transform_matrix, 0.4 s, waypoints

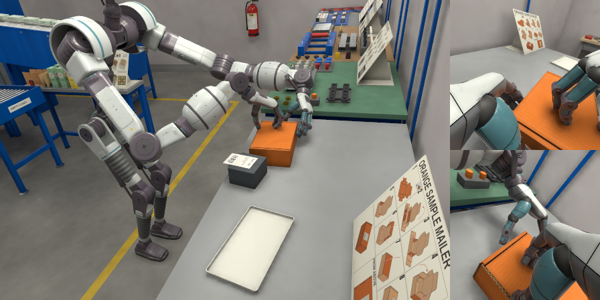R 753 22 899, 1 1 -100, 93 37 2, 51, tips 23 19 153, 30 90 154, 6 92 154. L 845 80 862, -46 -48 -74, -73 68 1, 100, tips 21 2 154, 29 -121 153, 6 -118 155. Base. Camera 1089 -1250 1565, -34 79 -51, 93 34 -10
right matrix: -0.373 0.928 0.012 0.753 0.928 0.373 0.010 0.022 0.005 0.015 -1.000 0.899; gripper: 0.051; thumb: 0.023 0.019 0.153; index: 0.030 0.090 0.154; middle: 0.006 0.092 0.154
left matrix: -0.504 -0.731 -0.460 0.845 -0.547 0.682 -0.484 0.080 0.668 0.007 -0.744 0.862; gripper: 0.100; thumb: 0.021 0.002 0.154; index: 0.029 -0.121 0.153; middle: 0.006 -0.118 0.155
base: 0.000 0.000 0.000

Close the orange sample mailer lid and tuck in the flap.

right matrix: -0.373 0.928 0.019 0.755 0.928 0.373 0.008 0.022 0.000 0.021 -1.000 0.920; gripper: 0.052; thumb: 0.020 0.024 0.153; index: 0.030 0.097 0.155; middle: 0.006 0.095 0.155
left matrix: -0.504 -0.730 -0.462 0.870 -0.547 0.684 -0.483 0.124 0.668 0.009 -0.744 0.888; gripper: 0.097; index: 0.031 -0.115 0.155
